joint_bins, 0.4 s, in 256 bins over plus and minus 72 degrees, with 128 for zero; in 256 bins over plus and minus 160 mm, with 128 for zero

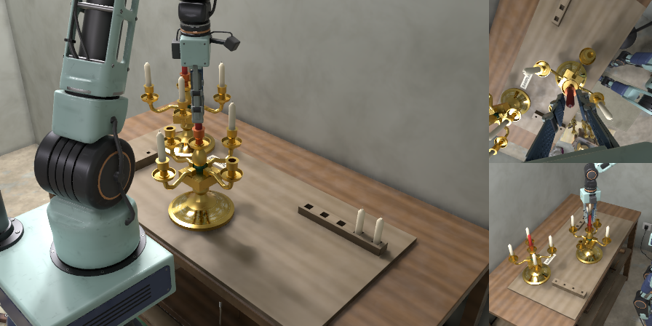R joints -18 19 12 105 -4 56 76, 433 219 1101, 1 1 -100, -70 -72 -1, 28. Torso joints 441. Base. Camera -275 -616 1613, 62 60 -51, 70 -71 1

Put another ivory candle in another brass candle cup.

128 123 128 122 130 139 127 52 128 128 128 128
